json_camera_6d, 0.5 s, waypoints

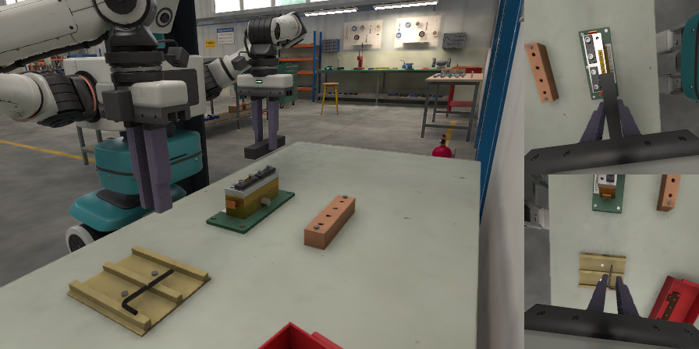R -153 37 491, 3 95 32, 83 16 -54, 19. L 9 -77 852, 3 94 33, -85 -15 50, 28. Base. Camera 1137, -3 -95 -33
{"right": {"position": [-0.153, 0.037, 0.491], "rotation": [0.563, -0.286, 0.775, 0.826, 0.156, -0.542], "gripper": 0.019}, "left": {"position": [0.009, -0.077, 0.852], "rotation": [-0.519, 0.297, -0.802, -0.854, -0.152, 0.497], "gripper": 0.028}, "base": [0.000, 0.000, 0.000]}

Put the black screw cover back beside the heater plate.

{"right": {"position": [-0.152, 0.038, 0.492], "rotation": [0.568, -0.288, 0.771, 0.822, 0.159, -0.547], "gripper": 0.020}, "left": {"position": [-0.014, -0.039, 0.763], "rotation": [-0.515, 0.290, -0.807, -0.856, -0.142, 0.496], "gripper": 0.023}, "base": [0.000, 0.000, 0.000]}
